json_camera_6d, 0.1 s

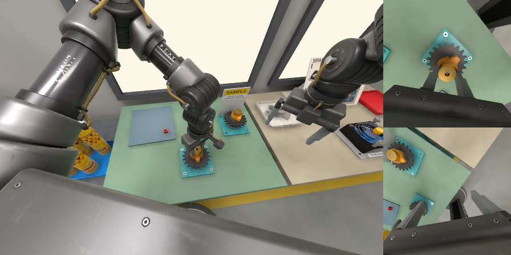R 297 7 407, 0 60 80, 79 49 -37, 110. L 21 89 552, 0 60 80, -80 48 -36, 39. Camera 1436, 0 -60 -80
{"right": {"position": [0.297, 0.007, 0.407], "rotation": [0.611, -0.631, 0.478, 0.792, 0.490, -0.365], "gripper": 0.110}, "left": {"position": [0.021, 0.089, 0.552], "rotation": [0.600, 0.641, -0.478, -0.800, 0.478, -0.363], "gripper": 0.039}}

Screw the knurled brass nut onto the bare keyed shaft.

{"right": {"position": [0.297, 0.007, 0.407], "rotation": [0.611, -0.632, 0.477, 0.792, 0.490, -0.365], "gripper": 0.110}, "left": {"position": [0.021, 0.090, 0.552], "rotation": [0.094, 0.798, -0.596, -0.996, 0.073, -0.059], "gripper": 0.000}}
